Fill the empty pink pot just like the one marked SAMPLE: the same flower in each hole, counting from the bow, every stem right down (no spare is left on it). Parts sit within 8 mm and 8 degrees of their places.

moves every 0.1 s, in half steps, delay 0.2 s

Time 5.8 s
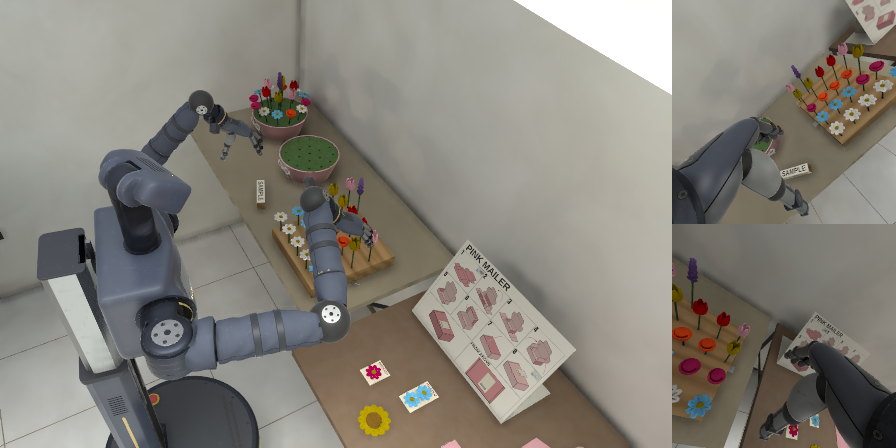C545 R525767501500600500594500534096t515488623i521606624m504606625r487607622l472604602e513738415 L442762589500600500406500466096t515512623i521394624m504394625r487393622l472396602e365771572

hold
Lm500502500
Li498500500m500519499r500511501l500502501
Li496500500m500544485r500542494l502524507
Li495500500m502554462r502563467l506554496
Lm502540457r503550448l507560468
Li498500500m502516470l505537455
Ll501510466
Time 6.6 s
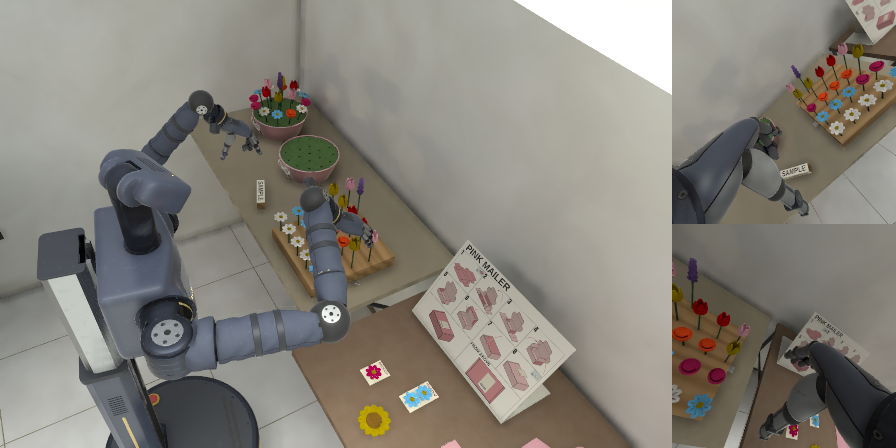C545 R525767501500600500594500534096t515488623i521606624m504606625r487607622l472604602e513738415 L442762589500600500406500466073t515512623i516395624m506453590r489458590l477451596e365771572

Lm500501494l500500486
Lm500500496r500499495l500499494
R500496500 L500496500m500500497
R500486500e500486500 L500484500r500500498e500486500
R500470500e500470500 L500470500r500500499e499470498
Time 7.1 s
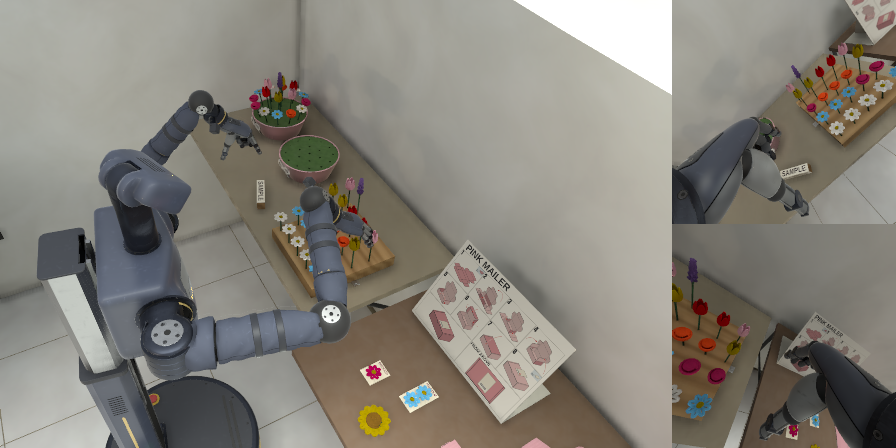C545 R525766501500600500594500534096t515488623i521606624m504606625r487607622l472604602e513738415 L442762589500600500406500466072t515512623i515394624m506456575r490460567l478461560e365771572

R499458498e500458500 L499460498e499460498
R499450498e500454500 L499452498e501454502
R499446498e500450500 L499444498e502448506
R500452500e500454500 L500450500e501452504
R500460500e500460500 L500460500e500460500
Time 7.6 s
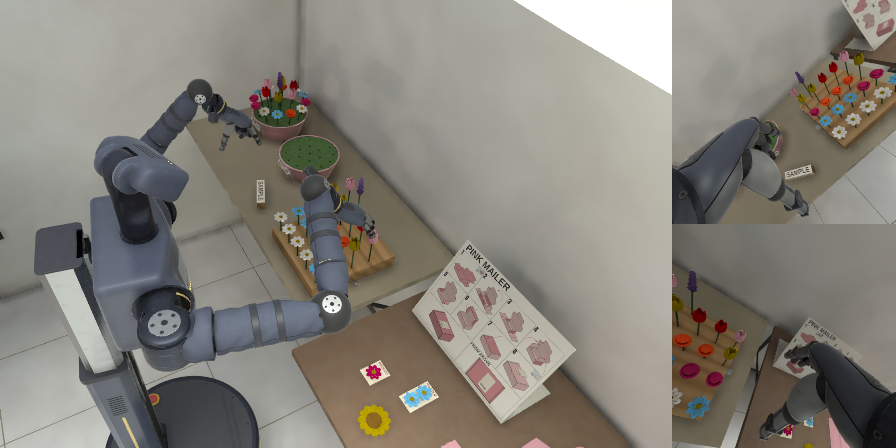C545 R525754501500600500594500534096t515488623i521606624m504606625r487607622l472604602e513726415 L442750589500600500406500466072t515512623i515394624m506456575r490460566l479461560e365759573

R500462500e500462500 L500462500e499462498
R500460500e500460500 L500460500e500460500
R500462500e500460500 L500460500e500462500
R500462500e500462500 L500462500e500462500
R500462500e500462500 L500462500e500462500
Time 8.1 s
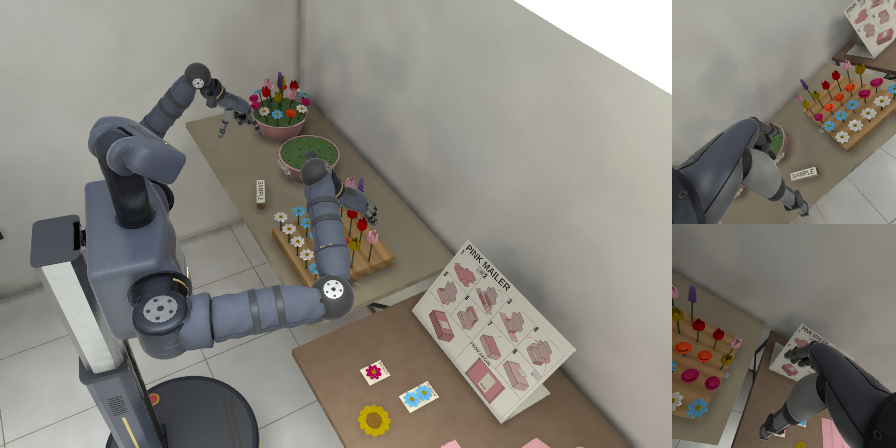C545 R525743501500600500594500534096t515488623i521606624m504606625r487607622l472604602e513715415 L442738589500600500406500466072t515512623i515394624m506456575r490460566l479461560e365748573

R499462498e500462500 L500462500e500462500
R499468498e499466498 L499468498e499466496
R500480500e501476497 L499480498e498478494
hold
hold
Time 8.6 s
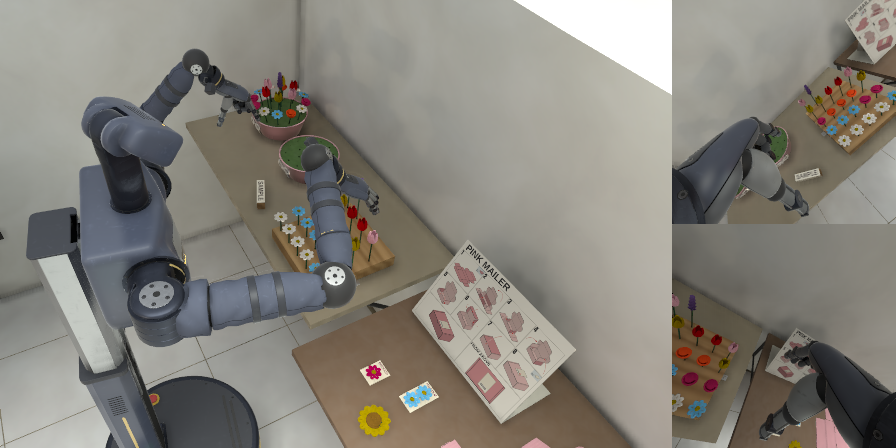C545 R525734501500600500594500534096t515488623i521606624m504606625r487607622l472604602e513706415 L441730589500600500406500466072t515512623i515394624m506456575r490460566l479461560e365739572

hold
hold
R499498498
B500500501
B500500505
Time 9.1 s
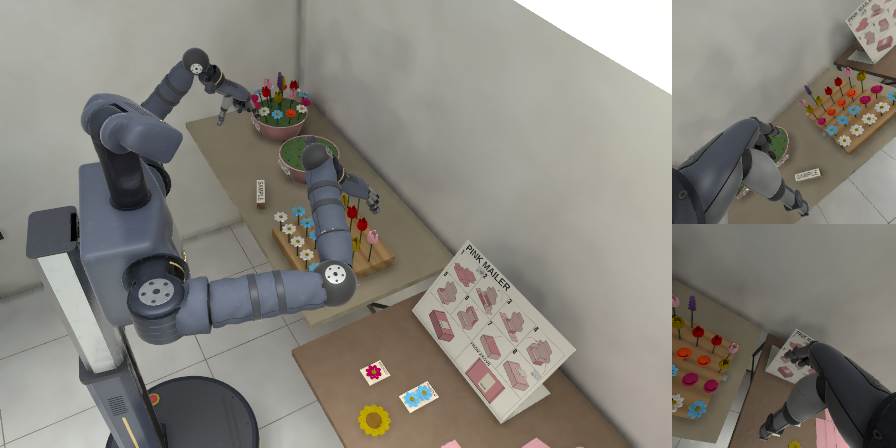C545 R525734501500600500594500534096t515488623i521606624m504606625r487607622l472604602e513706415 L442730589500600500406500466072t515512623i515394624m506456575r490460566l479461560e365739572

B500500513
B500500521
B500500528
R497498503 L496500501 B500500534
B500500541
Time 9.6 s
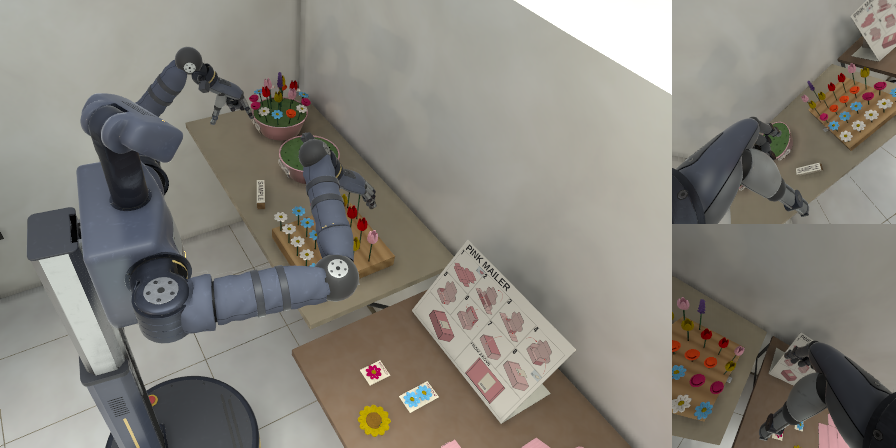C545 R521734509500600500592500539096t515488623i521606624m504606625r487607622l472604602e514706421 L433730591500600500408500461072t515512623i515394624m506456575r490460566l479461560e358739570

B500500547
B500500553
R498500501 L498500501 B500500558
B500500563
B500500568
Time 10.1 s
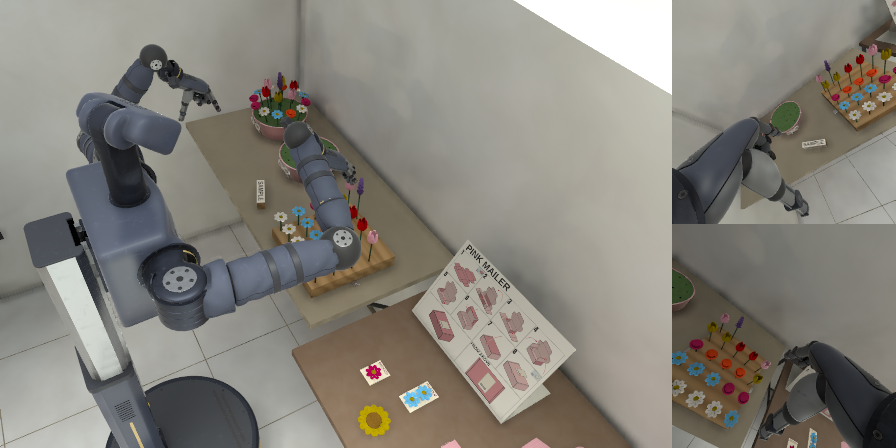C545 R507734531500600500583500556096t515488623i521606624m504606625r487607622l472604602e516705444 L404730595500600500417500444072t515512623i515394624m506456575r490460566l479461560e334739560

B500500572
B500500575
L499498498 B500500577
B500500579
B500500581
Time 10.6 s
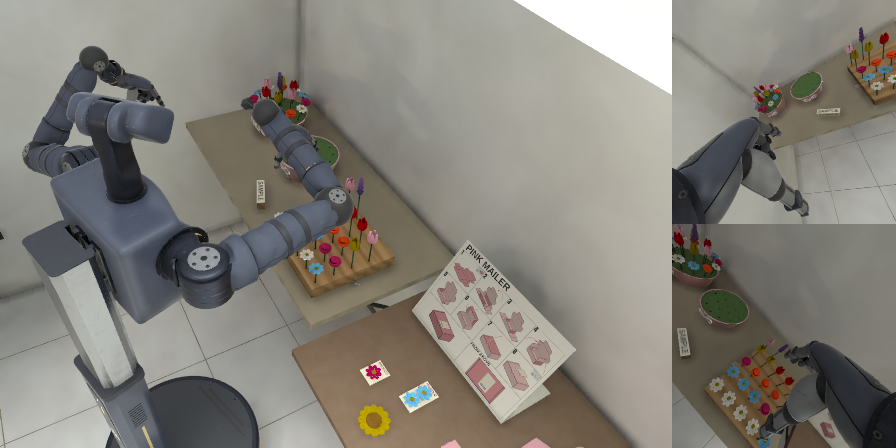C545 R477734558500600500564500577096t515488623i521606624m504606625r487607622l472604602e511705478 L361730591500600500436500423072t515512623i515394624m506456575r490460566l479461560e304739538

L499500498 B500500582
B500500582
B500500582
B500500580
B500500578
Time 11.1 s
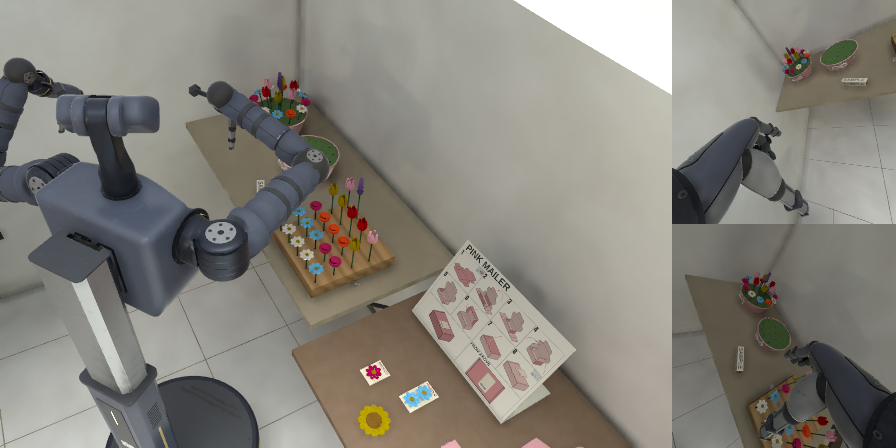C545 R437734578500600500537500593096t515488623i521606624m504606625r487607622l472604602e494705511 L316730573500600500463500407072t515512623i515394624m506456575r490460566l479461560e279739504

B500500575
B500500572
B500500568
B500500564
B500500559
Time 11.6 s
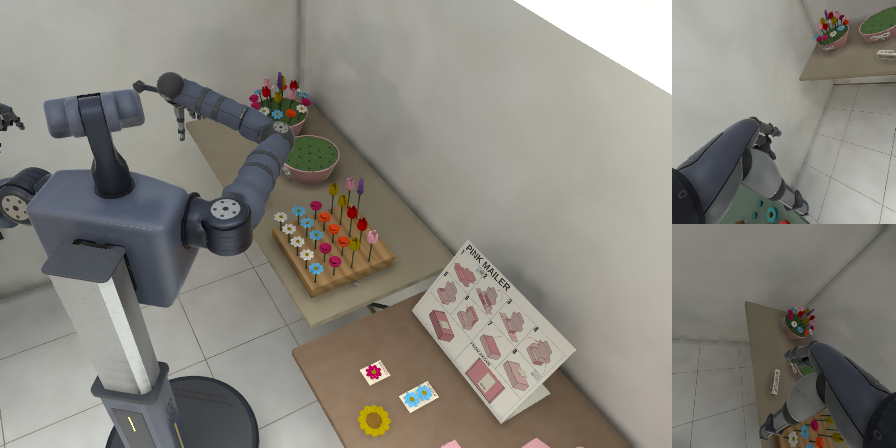C545 R397734584500600500509500600096t515488623i521606624m504606625r487607622l472604602e470705536 L283730544500600500491500400072t515512623i515394624m506456575r490460566l479461560e266739468

B500500554
L503498501 B500500548
B500500541
B500500535
B500500528
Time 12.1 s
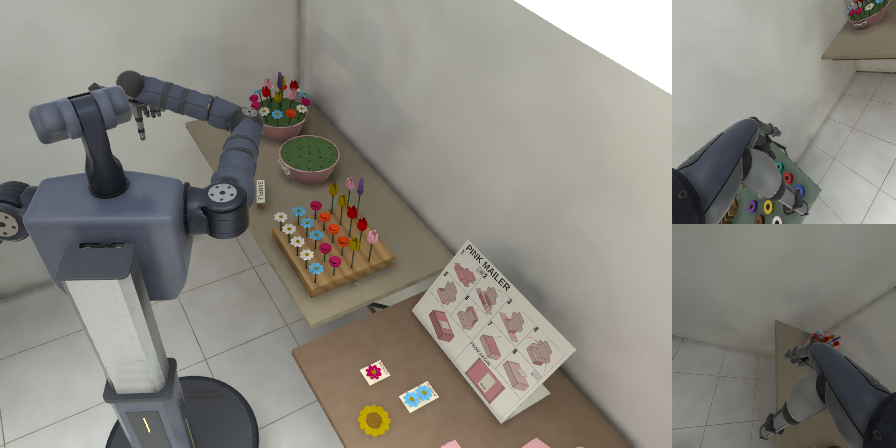C545 R369734581500600500489500599096t515488623i521606624m504606625r487607622l472604602e450705549 L265730519500600500511500401072t515512623i515394624m506456575r490460566l479461560e264739442

R503500501 B500500521
R504500500 L503500501 B500500514
L503500503
B503500501
B511500500
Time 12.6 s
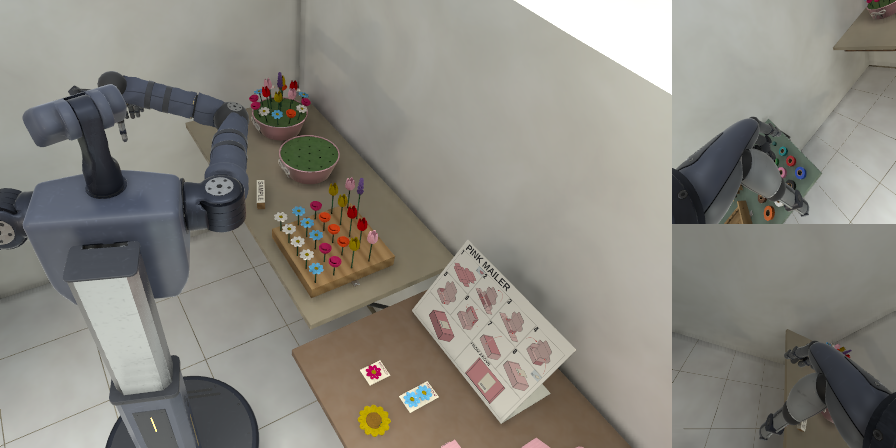C545 R359734578500600500482500598096t515488623i521606624m504606625r487607622l472604602e443705553 L260730510500600500518500402072t515512623i515394624m506456575r490460566l479461560e264739432

B521500500
B531500499
B540500499
B548500500
B555500500
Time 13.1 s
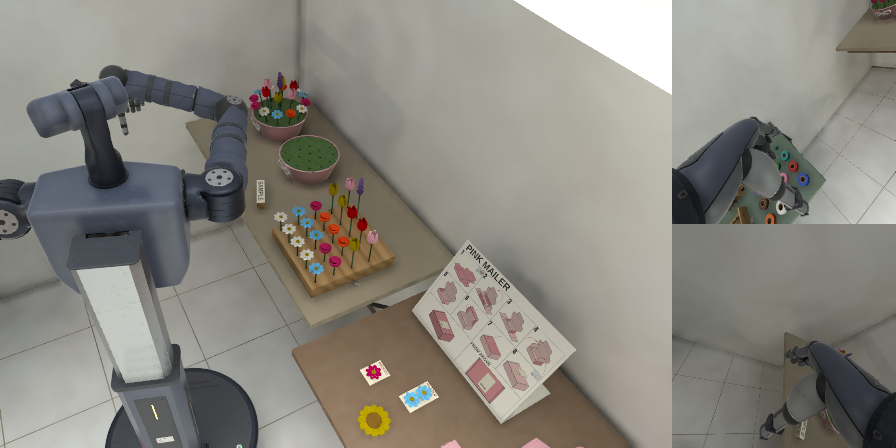C545 R357734591500600500482500598096t515488623i521606624m504606625r487607622l472604602e440706566 L257730523500600500518500402072t515512623i515394624m506456575r490460566l479461560e262739445

B560500500
B563500500
B565500499
B566500499
B565500500
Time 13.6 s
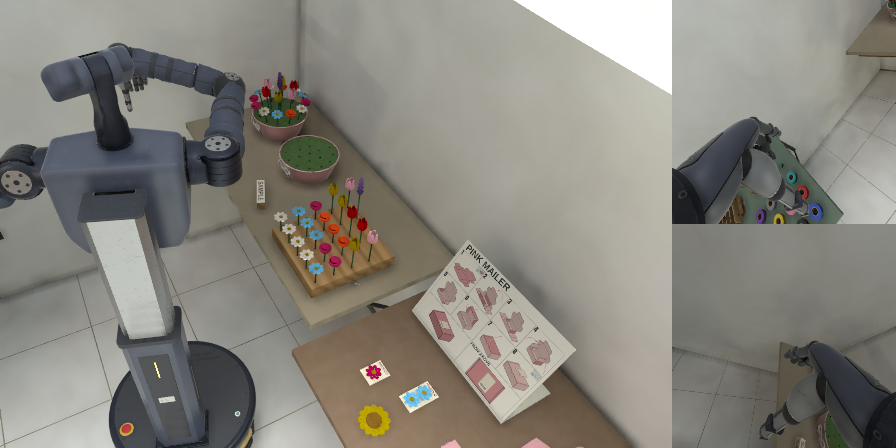C545 R351734625500600500482500598096t515488623i521606624m504606625r487607622l472604602e434706599 L251730556500600500518500402072t515512623i515394624m506456575r490460566l479461560e256739478

B562500500
L501498497 B558500500
B553500500
B546500500
B538500500
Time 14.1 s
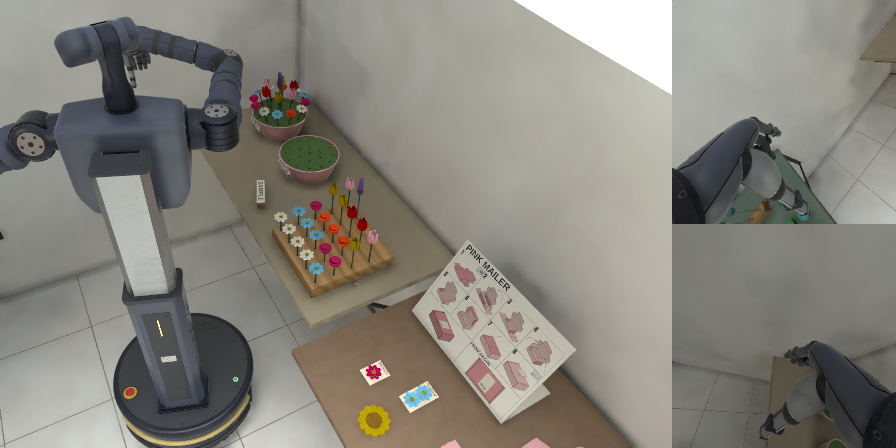C545 R345734658500600500482500598096t515488623i521606624m504606625r487607622l472604602e428705632 L245730590500600500518500402072t515512623i515394624m506456575r490460566l479461560e249739511

B529500500
B519500500
B509500500
B502500498
B499500493
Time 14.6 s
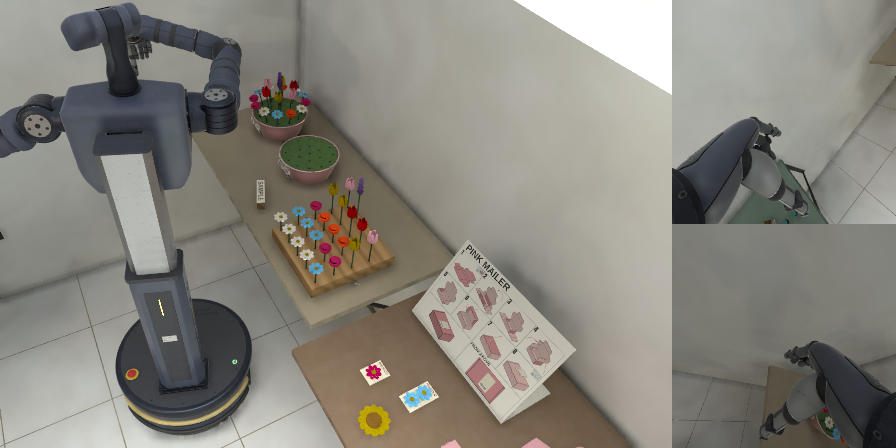C545 R342735673500600500482500598096t515488623i521606624m504606625r487607622l472604602e426705646 L243730604500600499518499402072t515512623i515394624m506456575r490460566l479461560e247739525

B499500487
B500500480
R502502506 B500500474
R504502505 L502500506 B500500469
B500500464
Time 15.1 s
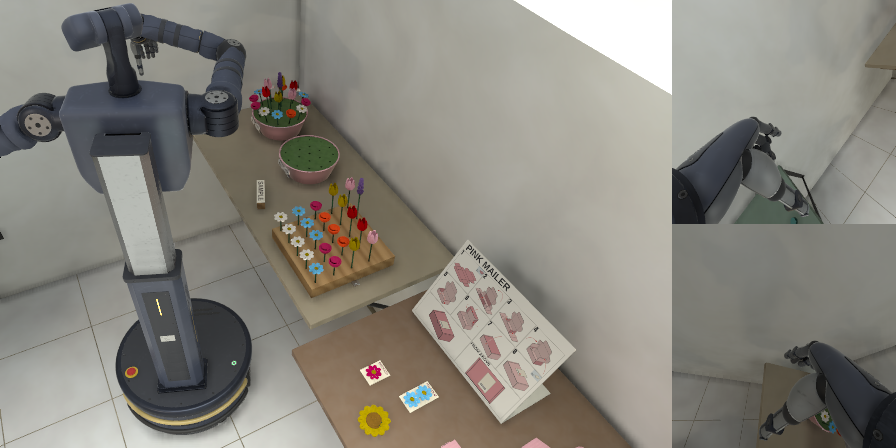C545 R350734674500600500488500599096t515488623i521606624m504606625r487607622l472604602e432705643 L247730611500600500512500401072t515512623i515394624m506456575r490460566l479461560e247739533

B500500458
B500500453
R503500501 B500500448
B500500443
L503500501 B500500439
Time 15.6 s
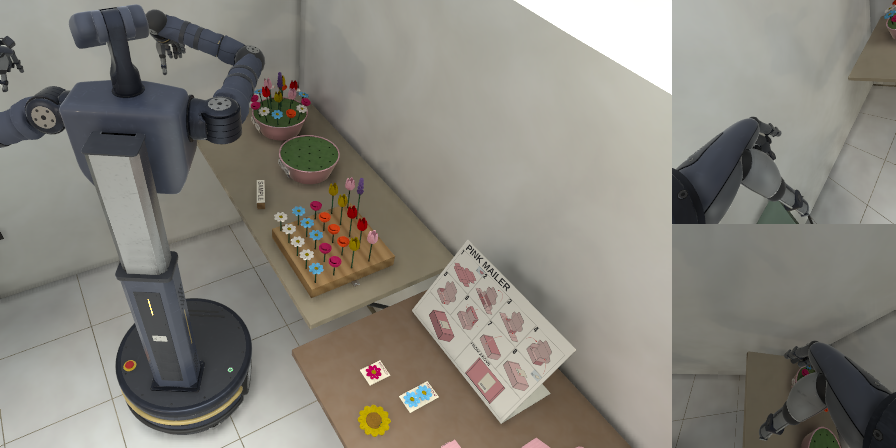C545 R374734676500600500505500600096t515488623i521606624m504606625r487607622l472604602e450706632 L262730633500600500495500400072t515512623i515394624m506456575r490460566l479461560e248739556

B500500435
L502498499 B500500431
B500500428
B500500426
R502500499 L502500499 B500500423
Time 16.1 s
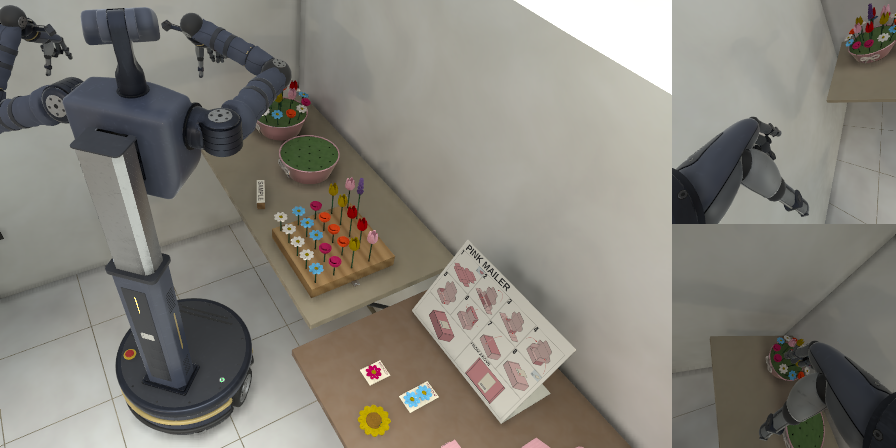C545 R411734673500600500530500595096t515488623i521606624m504606625r487607622l472604602e472706611 L291730660500600500470500405072t515512623i515394624m506456575r490460566l479461560e257738589

B500500420
R501498497 B500500419
B500500418
B500500417
B500500417
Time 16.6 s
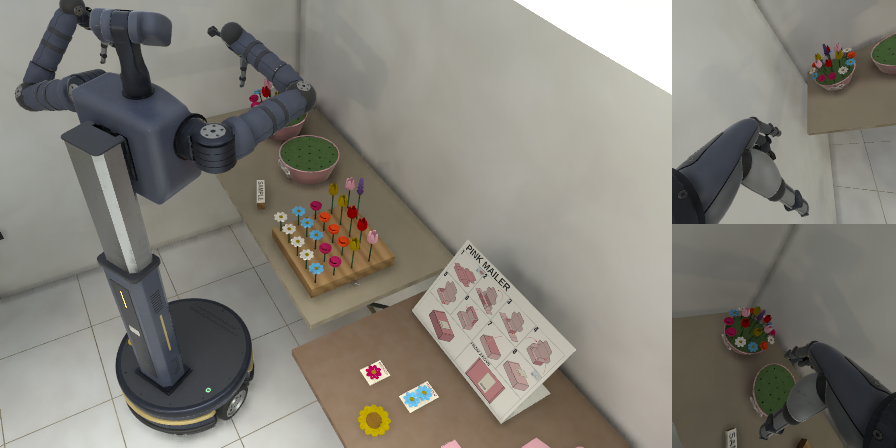C545 R451734657500600500558500582096t515488623i521606624m504606625r487607622l472604602e491705579 L333730681500600500442500418072t515512623i515394624m506456575r490460566l479461560e279738624

B500500417
B500500417
B500500418
B500500420
B500500423
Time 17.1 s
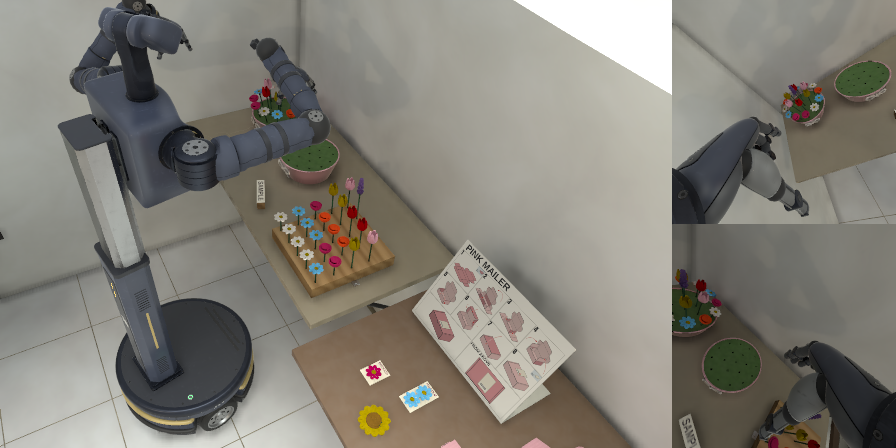C545 R486734628500600500581500559096t515488623i521606624m504606625r487607622l472604602e499705541 L381730688500600500419500441072t515512623i515394624m506456575r490460566l479461560e312738651

B500500425
B500500428
B500500431
B500500434
B500500438
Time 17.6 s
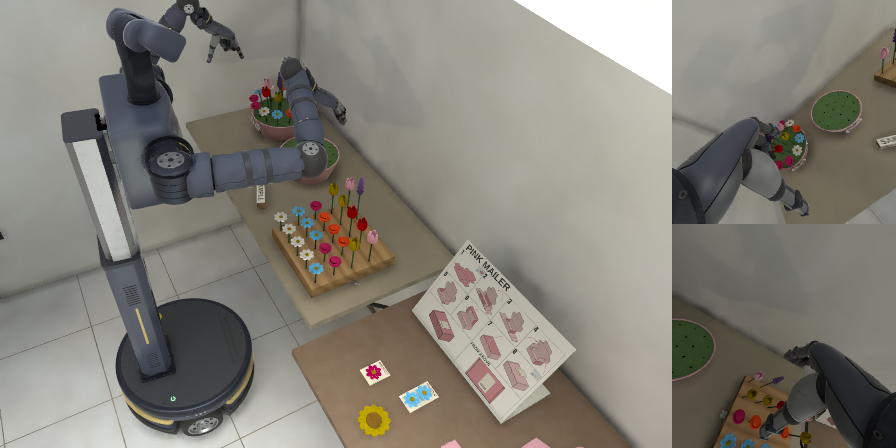C545 R508734594500600500594500534096t515488623i521606624m504606625r487607622l472604602e496705507 L425730682500600500406500466072t515512623i515394624m506456575r490460566l479461560e348738665

B500500443
B500500448
R498500501 L498500501 B500500452
B500500457
L498500501 B500500463
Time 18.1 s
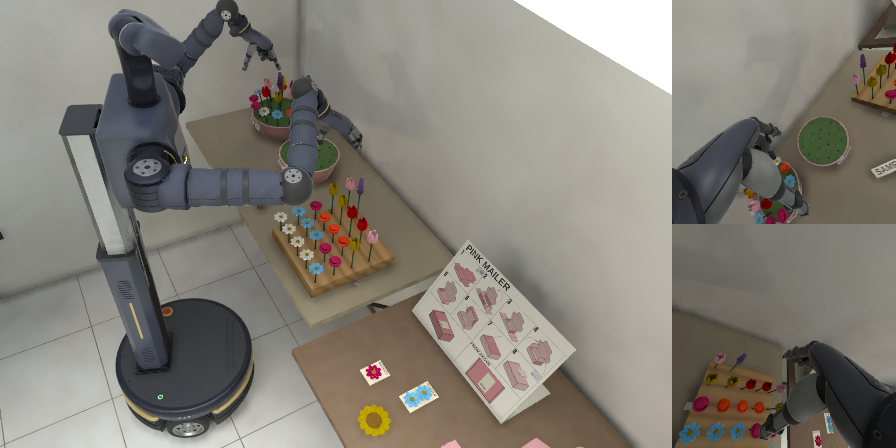C545 R517734565500600500599500513096t515488623i521606624m504606625r487607622l472604602e487705483 L455730668500600500401500487072t515512623i515394624m506456575r490460566l479461560e377738669

B500500469
R499500503 B500500474
L498500501 B500500480
B500500486
R501498502 L496500501 B500500493
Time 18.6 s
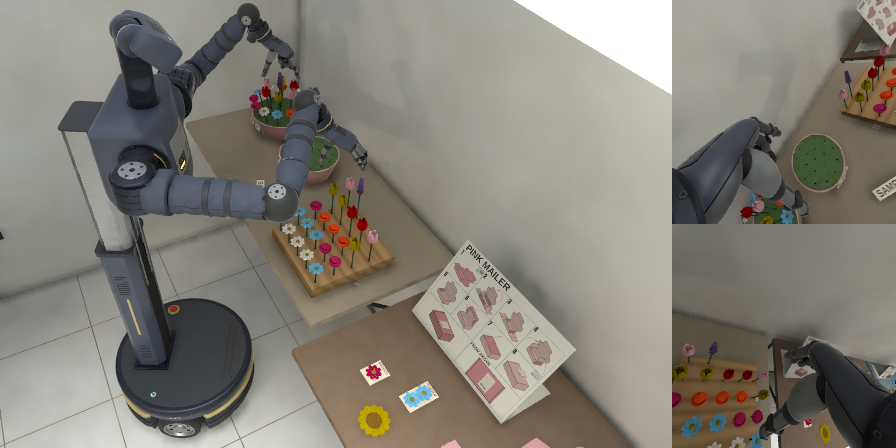C545 R520734549500600500600500501096t515488623i521606624m504606625r487607622l472604602e480706471 L470730659500600500400500499072t515512623i515394624m506456575r490460566l479461560e392739668

hold
hold
R492494473
R484488442
R477484417
